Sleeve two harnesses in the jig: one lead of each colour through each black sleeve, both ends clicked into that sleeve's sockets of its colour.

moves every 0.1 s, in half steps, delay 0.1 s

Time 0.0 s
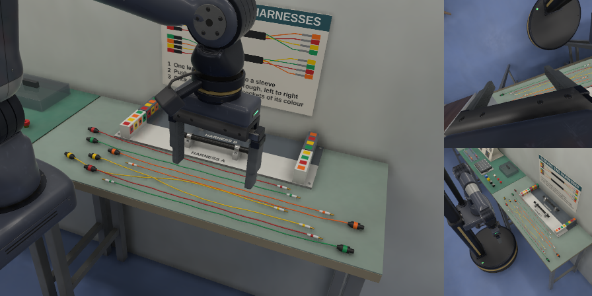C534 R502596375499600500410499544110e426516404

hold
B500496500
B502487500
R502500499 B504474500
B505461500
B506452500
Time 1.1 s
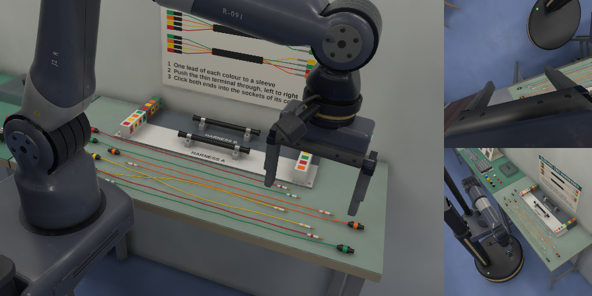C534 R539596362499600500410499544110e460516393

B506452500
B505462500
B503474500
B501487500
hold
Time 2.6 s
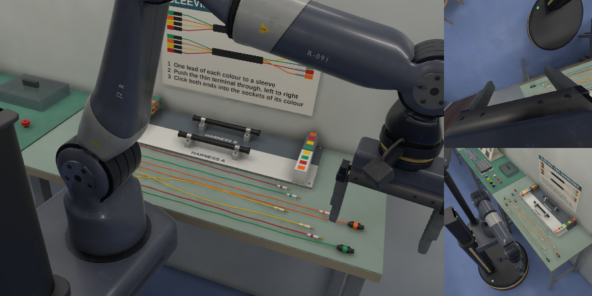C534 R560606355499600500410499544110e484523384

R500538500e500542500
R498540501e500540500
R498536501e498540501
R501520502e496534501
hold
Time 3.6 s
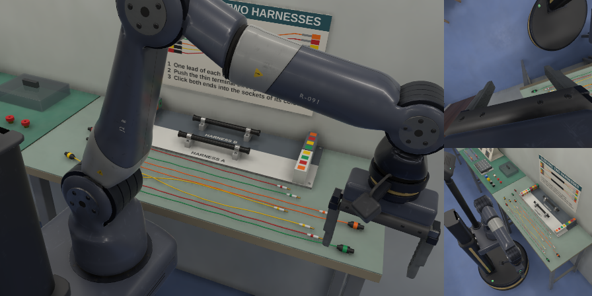C534 R560616355499600500410499544110e484537385

R492512531500486500460
R486522554500476500460
R482532577500468500460
R477540598500458500460
R473546612500452500460
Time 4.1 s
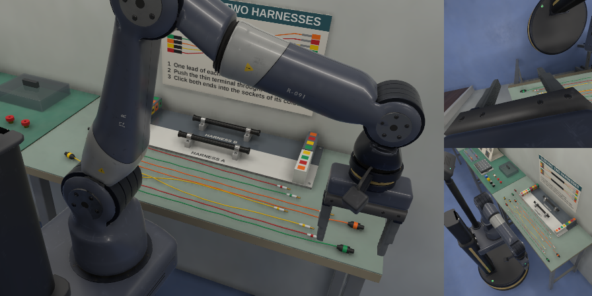C534 R557622369499600500403499524078e481535388

R471548617502450499460
R472548615502450499460
R472550619502448499460
R473548617502450499468
R471548617502450499500
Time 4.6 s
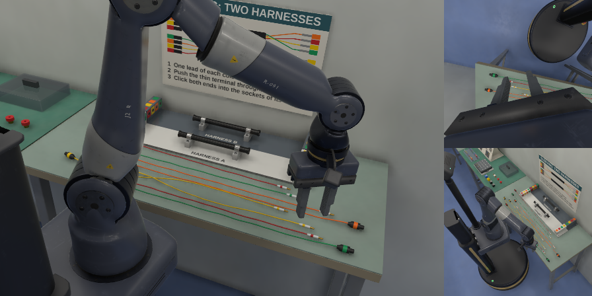C534 R549636400499600500403499477033e477533397

R471548617502450499500
R473548617502450499500
R473548617502450499500
R473548617502450499500
R473546612502452499500
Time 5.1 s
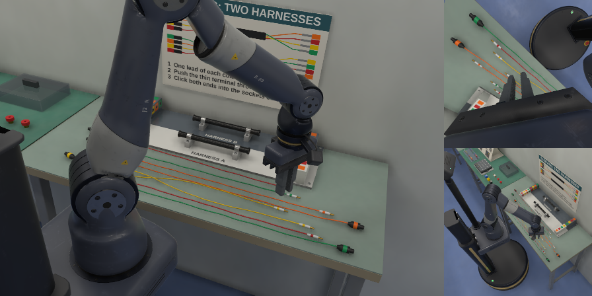C534 R541649432500600500424500435014e481535407

R475546610502452499500
R478542602502456499500
R482536588502462499500
R484530572503470501500
R489520551503480501500
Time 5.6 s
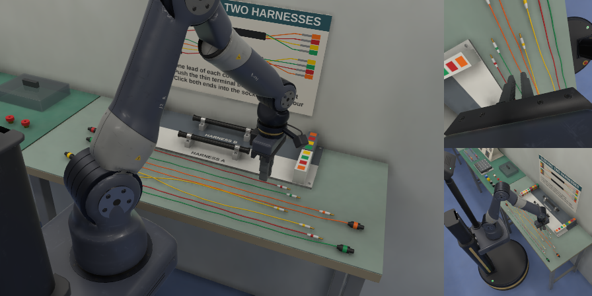C534 R535660459500600500457500410014e487541421

R494512530500488500500
R497504514500494500500
hold
R502500499502500499500
hold
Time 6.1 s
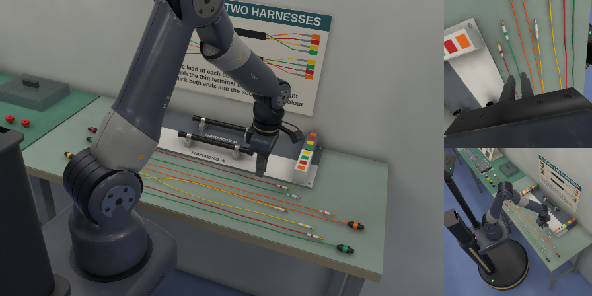C534 R533663465499600500464500407014e489543427

R499498498
R499500498
R505514496
R511532494498500501500
R511546494
R509550495
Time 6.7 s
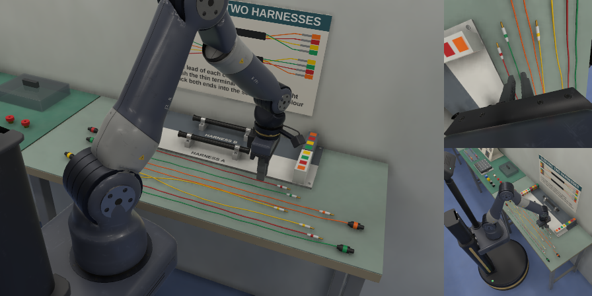C534 R535666464499600500464500407014e491545428

R505540496
R502520499
R500506500
hold
R499500498500500500486
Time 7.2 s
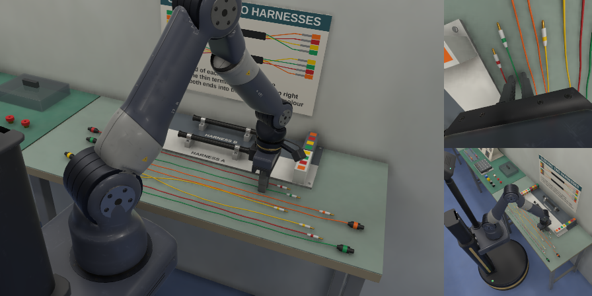C534 R536675464499600500464499407014e496549431

hold
hold
hold
hold
hold
R498492501498498494500
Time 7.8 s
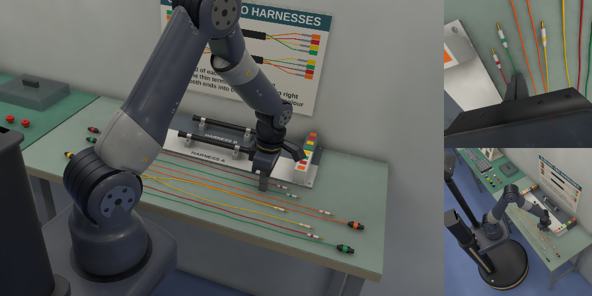C534 R536675463499600500464499407001e496549431

R493482503497496486500
R480470510494492479500
R466460519493488475500
R445452535494482472500
R426448549494476472500
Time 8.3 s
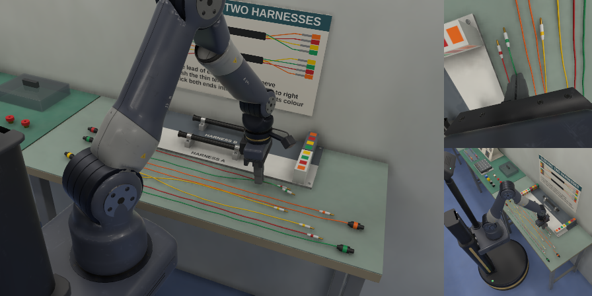C534 R532669466514599496470500405001e487544431

R417454565494468479500
R414464583496458484500
R418476601499450492500
R428488610500444496500
R433498619501442497500
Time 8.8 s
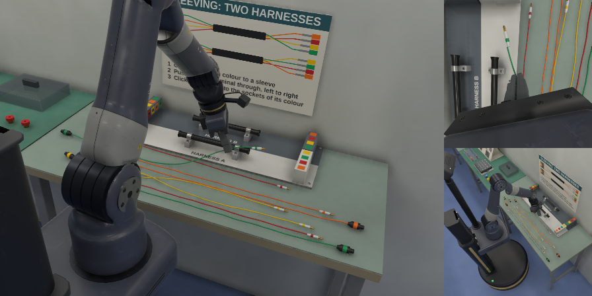C534 R511658486533594501504500400001e469539433

R436504622502444499500
R431504618503458501500
R421502608501478504500
R405500595499502509500
R396500577497522516500
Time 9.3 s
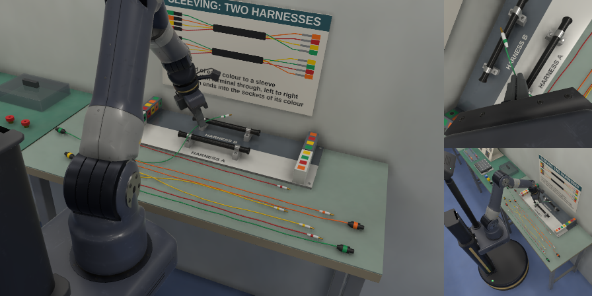C534 R491658518530594515544500410001e462546447

R390502565496536523500
R397504549495542527500
R415506536493540528500
R437508526494532524500
R461510517496520518500
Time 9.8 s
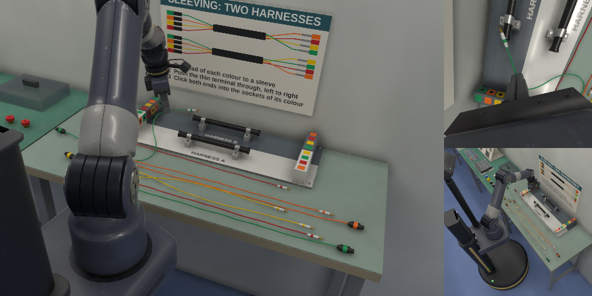C534 R463659534515599503515501401001e454556460

R481508507499510513500
R494504502499504509500
hold
hold
hold
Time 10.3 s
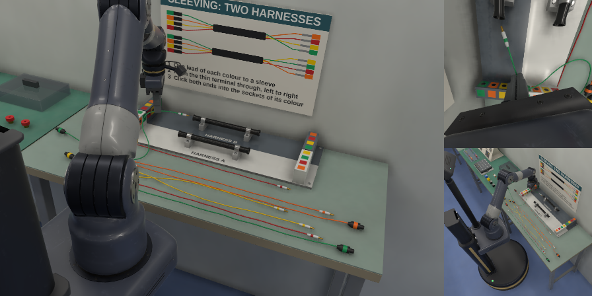C534 R457661537504600499505499400001e454560464

hold
hold
R502496495
hold
hold
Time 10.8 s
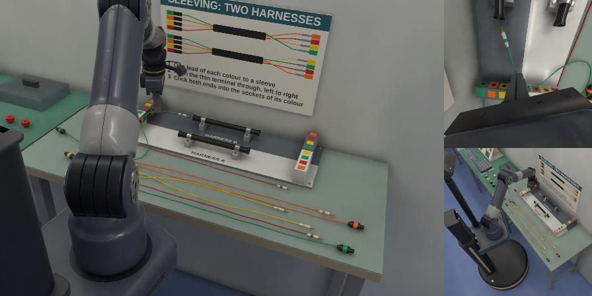C534 R458661537504600500505499400001e454559463

hold
hold
hold
hold
hold
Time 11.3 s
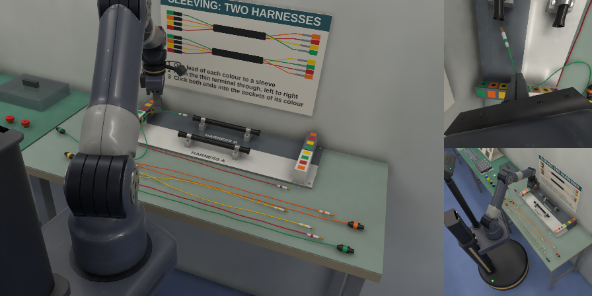C534 R458661536504600500505499400001e454559463

hold
hold
R507500497
R514502497501502497500
R520506497501500497500
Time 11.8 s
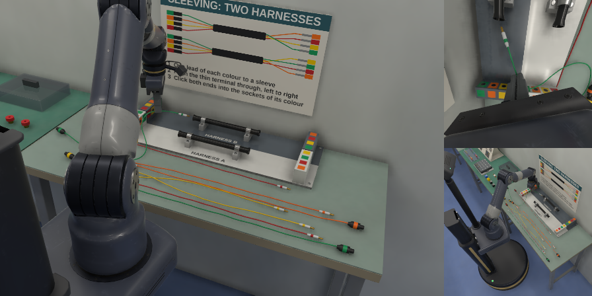C534 R458661536504600500505499400001e454559463

R527506498500498500500
R537508501500496504500
R541508502499492509500
R546510504500492511500
R550510507502498512500
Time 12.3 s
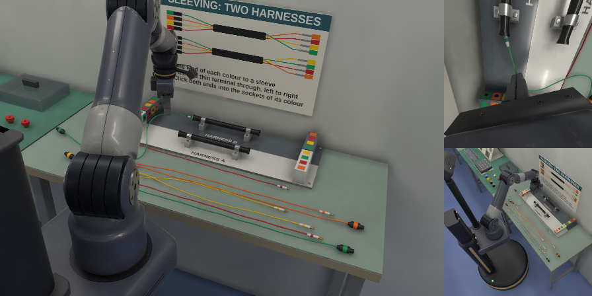C534 R466664537502600499508499400001e459561465

R553508506507510508500
R557504504511520502500
R546502502513522500500
R533500498512520498517
R516498498
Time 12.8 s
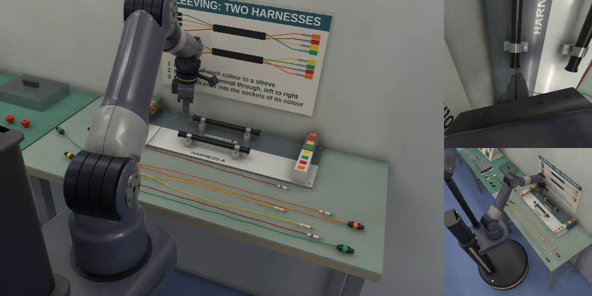C534 R480666539497600506498506400001e467562464

R506496498502504499500
R501498497
R501496497
R498488494
R492476490
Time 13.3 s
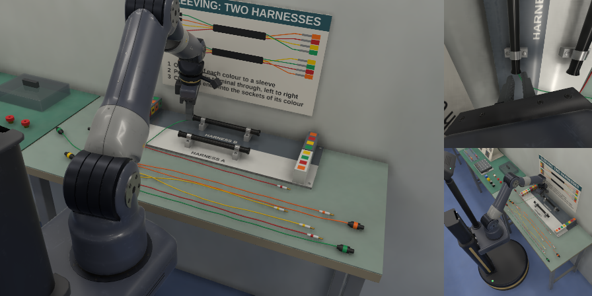C534 R482666539498600509492509401018e468561463

R473464478500496500500
R451458467497490499500
R425462466492474496500
R415474472488460496500
R425482481488460496500
